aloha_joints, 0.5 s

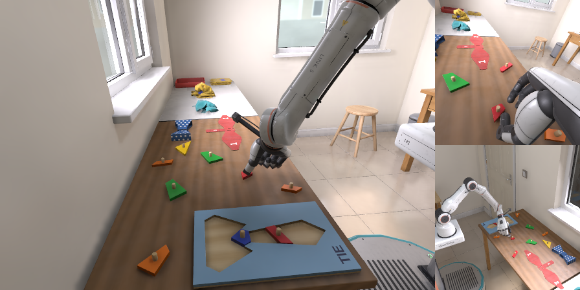R joints -6 46 101 142 -66 17, 632 -123 45, 36 -22 -90, -53 -85 0, 14, tips 24 42 155, 24 92 156, 9 62 105, -14 57 94, -30 55 84. Torso joints 535. Base. Camera 726 580 476, 3 -90 -43, -100 -1 -4
[-0.107, 0.810, 1.771, 2.485, -1.144, 0.293, 0.10, 0.024, 0.042, 0.155, 0.024, 0.092, 0.156, 0.009, 0.062, 0.105, -0.014, 0.057, 0.094, -0.030, 0.055, 0.084, 0.535, 0.000, 0.000, 0.000]

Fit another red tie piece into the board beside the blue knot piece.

[-0.080, 0.864, 1.719, 2.461, -1.128, 0.279, 0.10, 0.024, 0.043, 0.155, 0.024, 0.091, 0.156, 0.009, 0.062, 0.106, -0.014, 0.057, 0.094, -0.030, 0.055, 0.084, 0.535, 0.000, 0.000, 0.000]
